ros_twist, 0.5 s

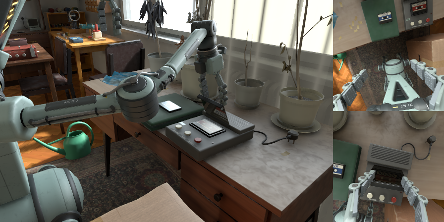R 739 -250 159, 25 -1 -97, 0 -100 1, 78. L 481 15 370, 0 0 -100, 0 -100 0, 116. Camera 159 -850 492, 49 76 -42, 84 -54 -1

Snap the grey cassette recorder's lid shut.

right_twist: {linear: {x: -0.083, y: -0.002, z: -0.095}, angular: {x: 0.00, y: 0.39, z: 0.00}}
right_gripper: {position: 0.078}
left_twist: {linear: {x: 0.000, y: 0.000, z: 0.000}, angular: {x: 0.00, y: 0.00, z: 0.00}}
left_gripper: {position: 0.116}
